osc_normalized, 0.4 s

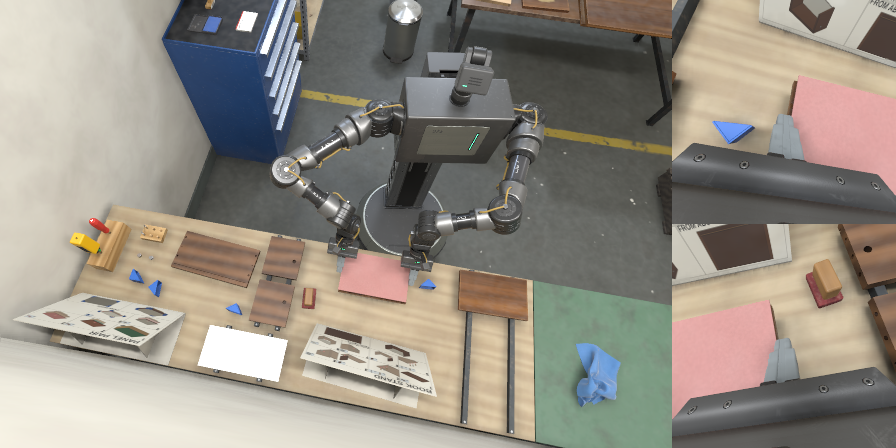R 514 -383 82, 59 -12 -80, -18 -98 1, 0. L 561 -112 84, 59 -9 -80, -17 -99 -1, 0. Base. Camera 954 -408 1518, -40 1 -92, -2 100 1

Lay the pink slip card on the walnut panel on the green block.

[0.011, 0.010, -0.069, 0.000, -0.001, 0.005, 1.00, -0.003, 0.007, -0.078, 0.003, -0.007, 0.009, 1.00, 0.000, 0.000, 0.000]
